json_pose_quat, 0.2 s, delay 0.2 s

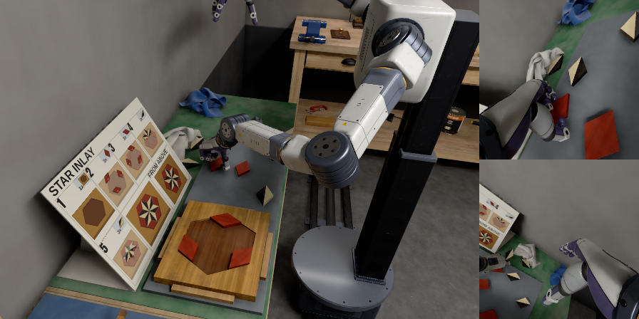R 516 70 443, 0 0 -100, 100 0 0, 96, tips 15 -12 123, 21 106 124, 4 106 125, -13 107 122, -28 104 102. L 533 220 17, 0 0 -100, -80 60 0, 23, tips 16 -20 107, 16 -73 108, 6 -44 72, -10 -40 64, -21 -39 58. Camera 305 1139 711, 13 -80 -58, -98 -19 4
{"right": {"position": [0.516, 0.070, 0.443], "rotation": [0.000, -0.707, -0.707, 0.000], "gripper": 0.096, "thumb": [0.015, -0.012, 0.123], "index": [0.021, 0.106, 0.124], "middle": [0.004, 0.106, 0.125], "ring": [-0.013, 0.107, 0.122], "little": [-0.028, 0.104, 0.102]}, "left": {"position": [0.533, 0.220, 0.017], "rotation": [0.001, 0.446, -0.895, -0.002], "gripper": 0.023, "thumb": [0.016, -0.020, 0.107], "index": [0.016, -0.073, 0.108], "middle": [0.006, -0.044, 0.072], "ring": [-0.010, -0.040, 0.064], "little": [-0.021, -0.039, 0.058]}}

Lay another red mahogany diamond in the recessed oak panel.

{"left": {"position": [0.528, 0.261, 0.062], "rotation": [0.011, 0.437, -0.899, 0.003], "gripper": 0.008, "thumb": [0.016, -0.027, 0.105], "index": [0.018, -0.065, 0.105], "middle": [0.006, -0.044, 0.067], "ring": [-0.010, -0.041, 0.060], "little": [-0.021, -0.040, 0.055]}}
